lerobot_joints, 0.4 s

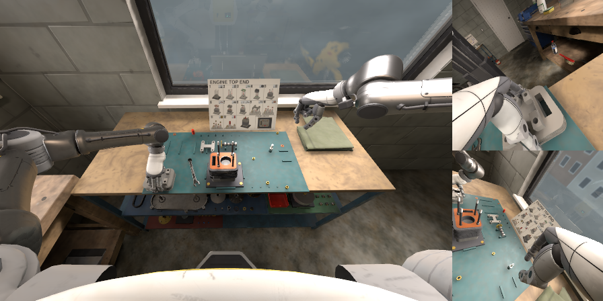R joints 101 90 -110 130 75 -33 34, 575 -288 299, 0 0 -100, 82 58 0, 11, tips 15 31 134, 17 70 135, 7 47 80, -11 43 71. L joints 58 58 -78 103 100 -93 -123, 489 319 35, 5 7 -100, 100 1 5, 100, tips 9 7 134, 25 -111 135, 7 -108 135, -11 -108 131. Torso joints 825. Base. Head 0 50. Camera 133 -1 669, 64 0 -77, 0 -100 0
{"right_j1.pos": 101.3, "right_j2.pos": 89.6, "right_j3.pos": -109.8, "right_j4.pos": 130.3, "right_j5.pos": 74.8, "right_j6.pos": -33.1, "right_j7.pos": 34.3, "right_grip.pos": 10, "right_thumb_x.pos": 15.4, "right_thumb_y.pos": 31.4, "right_thumb_z.pos": 134.1, "right_index_x.pos": 16.7, "right_index_y.pos": 70.2, "right_index_z.pos": 135.3, "right_middle_x.pos": 6.6, "right_middle_y.pos": 46.6, "right_middle_z.pos": 79.9, "right_ring_x.pos": -10.8, "right_ring_y.pos": 43.4, "right_ring_z.pos": 71.3, "left_j1.pos": 57.6, "left_j2.pos": 58.2, "left_j3.pos": -77.8, "left_j4.pos": 103.3, "left_j5.pos": 100.4, "left_j6.pos": -92.7, "left_j7.pos": -123.1, "left_grip.pos": 96, "left_thumb_x.pos": 9.2, "left_thumb_y.pos": 6.6, "left_thumb_z.pos": 134.0, "left_index_x.pos": 25.2, "left_index_y.pos": -110.5, "left_index_z.pos": 135.4, "left_middle_x.pos": 6.7, "left_middle_y.pos": -108.0, "left_middle_z.pos": 135.4, "left_ring_x.pos": -11.1, "left_ring_y.pos": -108.0, "left_ring_z.pos": 131.4, "t1.pos": 825.2, "forward.pos": 0.0, "left.pos": 0.0, "turn_left.pos": 0.0, "pan.pos": -0.1, "tilt.pos": 50.0}

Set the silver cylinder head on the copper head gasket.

{"right_j1.pos": 101.3, "right_j2.pos": 89.8, "right_j3.pos": -109.8, "right_j4.pos": 130.5, "right_j5.pos": 74.8, "right_j6.pos": -33.0, "right_j7.pos": 34.3, "right_grip.pos": 11, "right_thumb_x.pos": 15.4, "right_thumb_y.pos": 31.4, "right_thumb_z.pos": 134.1, "right_index_x.pos": 16.5, "right_index_y.pos": 69.8, "right_index_z.pos": 135.3, "right_middle_x.pos": 6.5, "right_middle_y.pos": 46.8, "right_middle_z.pos": 80.6, "right_ring_x.pos": -10.8, "right_ring_y.pos": 43.4, "right_ring_z.pos": 71.4, "left_j1.pos": 60.5, "left_j2.pos": 59.9, "left_j3.pos": -75.5, "left_j4.pos": 107.4, "left_j5.pos": 104.0, "left_j6.pos": -95.2, "left_j7.pos": -119.7, "left_grip.pos": 81, "left_thumb_x.pos": 10.1, "left_thumb_y.pos": -37.0, "left_thumb_z.pos": 134.8, "left_index_x.pos": 23.9, "left_index_y.pos": -86.9, "left_index_z.pos": 139.0, "left_middle_x.pos": 6.6, "left_middle_y.pos": -93.5, "left_middle_z.pos": 135.3, "left_ring_x.pos": -11.1, "left_ring_y.pos": -100.3, "left_ring_z.pos": 132.4, "t1.pos": 825.5, "forward.pos": 0.0, "left.pos": 0.2, "turn_left.pos": 0.0, "pan.pos": -0.1, "tilt.pos": 50.0}
